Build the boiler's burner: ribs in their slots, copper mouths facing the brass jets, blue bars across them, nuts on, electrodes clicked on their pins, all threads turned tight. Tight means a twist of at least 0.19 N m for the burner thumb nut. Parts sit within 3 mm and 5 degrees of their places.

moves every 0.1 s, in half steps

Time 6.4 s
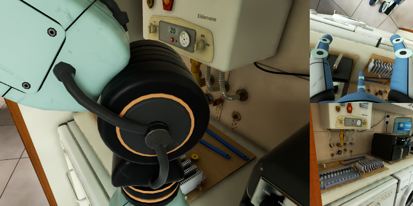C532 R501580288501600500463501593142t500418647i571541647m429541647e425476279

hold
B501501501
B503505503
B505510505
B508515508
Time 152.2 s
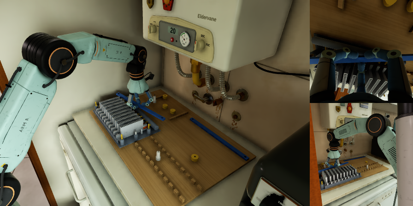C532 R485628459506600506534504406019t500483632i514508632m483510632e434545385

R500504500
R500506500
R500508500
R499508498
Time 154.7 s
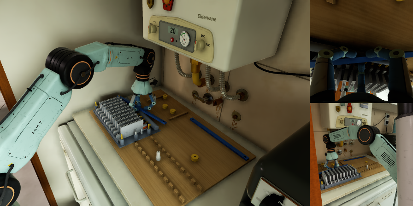C532 R486634459494599490535493407028t500478632i519510632m480511632e441557396

R500496500i504503501
R504490501t500497500
R514486493501500502500
R526488484
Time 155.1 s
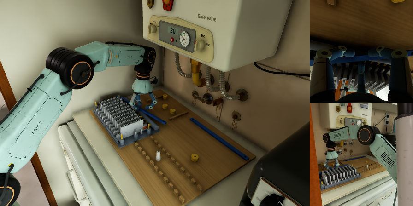C532 R487632459493599490535493407035t500474632i522513633m478513632e441557395

R542492469501498504500
R555498458503498507500
R568504446502498509500
R571506441502498509500
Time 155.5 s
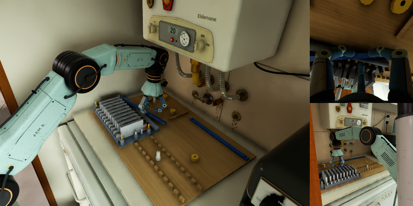C532 R497631452490599491536496407036t500474632i522513633m478513632e447559392

R566506448503498507500
R554506455503498505500
R538504470501500504500
R523504483
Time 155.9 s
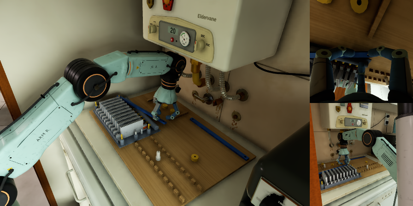C532 R510632440484598493537499407036t500474632i522513633m478513632e455564389

R510502492
hold
hold
hold
hold
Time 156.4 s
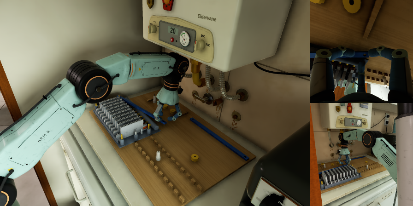C532 R512632439484598493537499407036t500474632i522513633m478513632e455564388

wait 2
R500504500500498500500
R502510500500498502500
R500516500
R500520498500500502500
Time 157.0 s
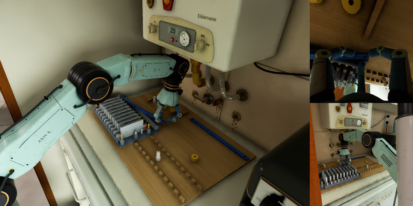C532 R512634439483598492538499408036t500474632i522513633m478513632e456565389

R499516498
R498512500
hold
R500500500
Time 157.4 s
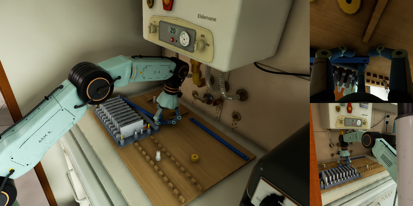C532 R511637439483598492538499408036t500474632i522513633m478513632e456566389

Rt500506500i496497500m504498500
hold
Rt500505500i496498500m504498500
Rt500503500i495498500m504498500
